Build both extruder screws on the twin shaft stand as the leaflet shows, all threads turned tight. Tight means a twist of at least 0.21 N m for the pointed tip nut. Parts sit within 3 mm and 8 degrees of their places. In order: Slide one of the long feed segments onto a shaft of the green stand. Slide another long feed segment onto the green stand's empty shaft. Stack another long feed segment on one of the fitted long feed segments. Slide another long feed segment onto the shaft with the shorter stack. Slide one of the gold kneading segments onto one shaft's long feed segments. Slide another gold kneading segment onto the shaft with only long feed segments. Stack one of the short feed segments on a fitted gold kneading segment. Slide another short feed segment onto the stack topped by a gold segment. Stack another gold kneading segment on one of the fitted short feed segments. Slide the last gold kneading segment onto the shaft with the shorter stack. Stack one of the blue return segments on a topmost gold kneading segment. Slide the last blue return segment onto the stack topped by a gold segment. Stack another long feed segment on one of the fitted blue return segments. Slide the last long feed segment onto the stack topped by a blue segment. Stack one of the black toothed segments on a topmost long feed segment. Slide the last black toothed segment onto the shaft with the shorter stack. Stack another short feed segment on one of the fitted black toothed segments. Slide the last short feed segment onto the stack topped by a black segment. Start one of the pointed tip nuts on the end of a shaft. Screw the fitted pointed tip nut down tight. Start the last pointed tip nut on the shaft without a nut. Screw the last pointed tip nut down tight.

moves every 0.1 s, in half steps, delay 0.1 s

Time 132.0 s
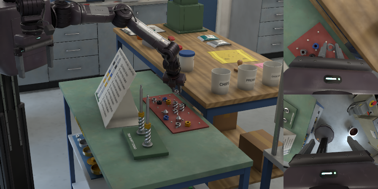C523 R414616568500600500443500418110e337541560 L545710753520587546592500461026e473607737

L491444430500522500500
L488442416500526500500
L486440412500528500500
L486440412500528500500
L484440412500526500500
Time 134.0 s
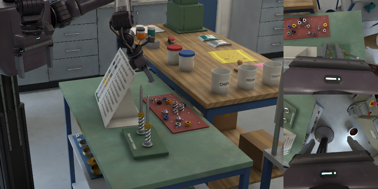C523 R413616568500600500443500418110e338541560 L509661665550586508516500401026e474576728

L482498487
L494498498499502502500
hold
hold
L497498500
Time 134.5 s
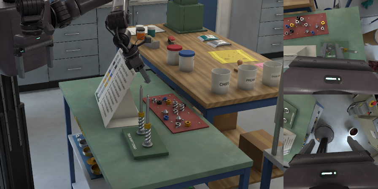C523 R414616568500600500443500418110e338541560 L506660663549587506513500401026e475574727

hold
L491498499
L482500497e502488484
L475500497e500482483
L472498498e499482480
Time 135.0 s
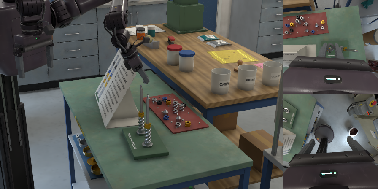C523 R414616568500600500443500418110e338541560 L504660662550587506513499401026e475573726

L476500500e500490483
L483504500
L490508500500498500500
L494510501
L497514500
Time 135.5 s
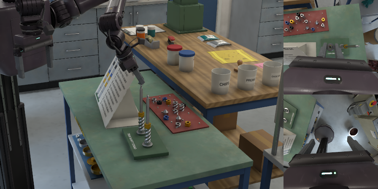C523 R413616568500600500443500418110e338541560 L500662662550587506514499401026e475571723

L497516500
L497520500
L497522500
L499522502
L499524502
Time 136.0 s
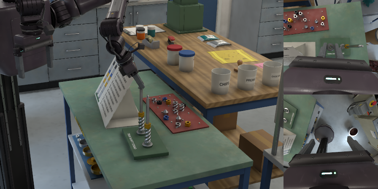C523 R413616568500600500443500418110e338541560 L499668662550587507514500401026e476573721

L497532500
L497544500
L498556499
L498568499
L498570499e515544476
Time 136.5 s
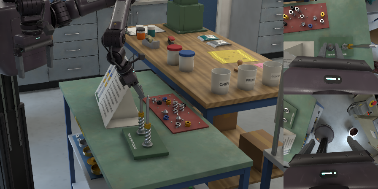C523 R413616568500600500443500418110e338541560 L500680662550587507514500401026e478578717

L498562499e512546486
L498548499e509546494
L498532499e506536499
L498520499e503528502
L498512499e502522504
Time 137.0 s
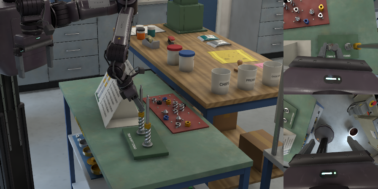C523 R414616568500600500443500418110e338541560 L500694662550587507514500401026e481589715

L498506499
hold
hold
hold
L498498499
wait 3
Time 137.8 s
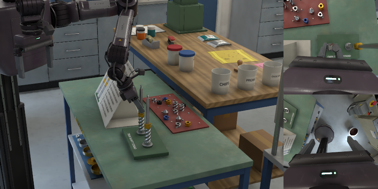C523 R413616568500600500443500418110e338541560 L500695662550587507514500401026e481592716

L498498499500500500510
L498498499500500500509
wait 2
L499500502
hold
L496490502
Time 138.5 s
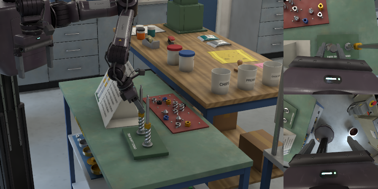C523 R414616568500600500443500418110e338541560 L500695661550587507514500401035e481592715

L494470501
L497444500
L499418502
L497402500e488456524
L497396500e485438511
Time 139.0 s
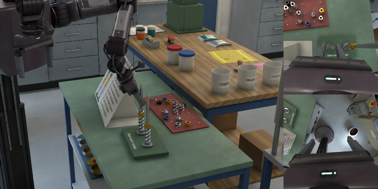C523 R414616568500600500443500418110e337541560 L500684662550587506514500401035e480587719

L499398502e478424507
L500406503e474424506
L507424507500498500500e474440506
L518450515500492500500
L534474529502486501500
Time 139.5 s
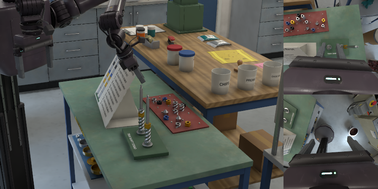C523 R413616568500600500443500418110e338541560 L500659662550587506514499401035e474569724

L555492544500480500500
L570508557501474498500
L573522566501470498500e502518514
L568532570500468500500
L561542570500468500500
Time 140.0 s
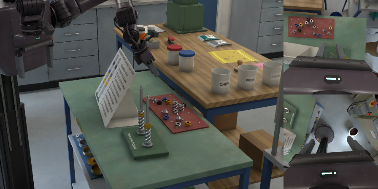C523 R414616568500600500443500418110e338541560 L516658674547587517534500406035e472572730

L554554570501468498500
L549560569501470498500
L543566567498470499500
L536570567498470499500e512546496
L530572565500470497500e514560498
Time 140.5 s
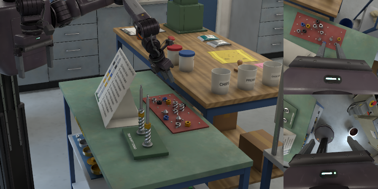C523 R414616568500600500443500418110e338541560 L532673693539587530561500421035e475580731

L527576563501472498500e512560494
L522578562500472500500e512554486
L519578560498472499500e513550482
Re506500502 L516574558500472497500e510546475
L510566551501474498500e510546473
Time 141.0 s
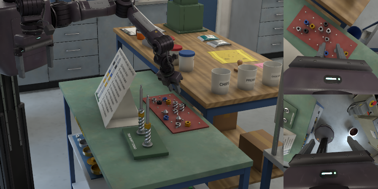C523 R414616568500600500443500418110e337541560 L540695711529587540580500441035e477595730

L506554541500478500500e506544477
L502540531500484500500
L500524517498490499500
L498508506
hold
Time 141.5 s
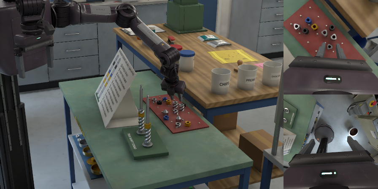C523 R414616568500600500443500418110e337541560 L542709722522587545590500457035e479604725

hold
hold
L497512500
L497528500
L497536500
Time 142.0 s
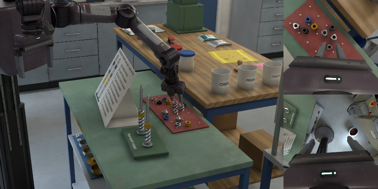C523 R414616568500600500443500418110e337541560 L542711722522587545590500457035e479605725

L496538499
L496538499
L496536499
L496530499
L496524499
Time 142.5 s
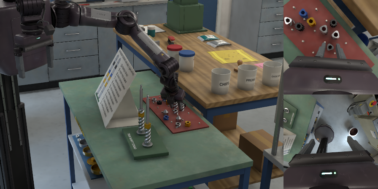C523 R414616568500600500443500418110e337541560 L542722722522587545590500457035e479612720

L497512500
L497502500
hold
hold
L497496500500500500485
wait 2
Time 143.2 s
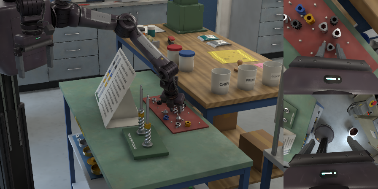C523 R414616568500600500443500418110e337541560 L542725722522587545590500457035e479614718

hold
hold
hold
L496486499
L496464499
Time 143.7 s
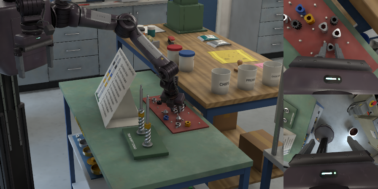C523 R414616568500600500443500418110e337541560 L542725722522587545590500457026e479614718

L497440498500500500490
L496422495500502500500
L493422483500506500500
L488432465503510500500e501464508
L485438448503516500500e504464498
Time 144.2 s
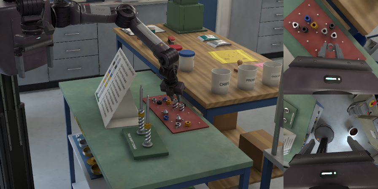C523 R414616568500600500443500418110e337541560 L541708719523587544589499454026e478605726

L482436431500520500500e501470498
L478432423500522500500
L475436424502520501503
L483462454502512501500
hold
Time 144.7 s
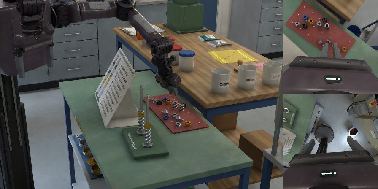C523 R414616568500600500443500418110e338541560 L536692700531586539579500438016e478596727

hold
L500508507500494500515
L501520513500486500500
L503532520500476500500
L505540523500470500500
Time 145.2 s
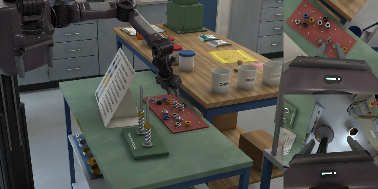C523 R414616568500600500443500418110e338541560 L537695702528586542583500444034e479597725

L505544523500470500500
L504544525498470499500
L505538523498472499500
L503532520500476500500
L501522513500484500500
